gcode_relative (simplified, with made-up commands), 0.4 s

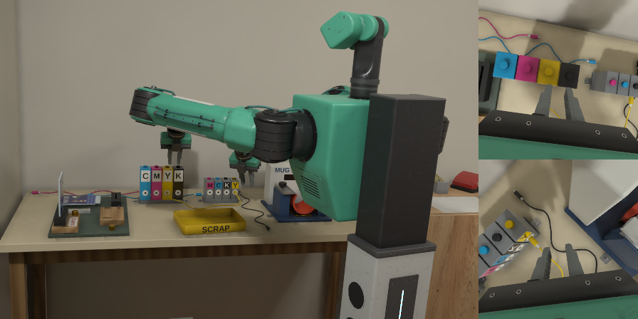R 690 28 108, 30 -30 -91, -70 -71 0, 25. L 797 291 176, 41 -9 -91, -18 -98 1, 22. Base. Camera -1085 852 637, 89 -39 -22, -39 -92 6

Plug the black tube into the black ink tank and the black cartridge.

T1 G91 G1 X-55.1 Y-16.4 Z5.0 A0.2 B0.0 C-26.7 S30.4
T2 G91 G1 X20.4 Y-42.4 Z20.8 A-0.1 B0.1 C-0.3 S30.4
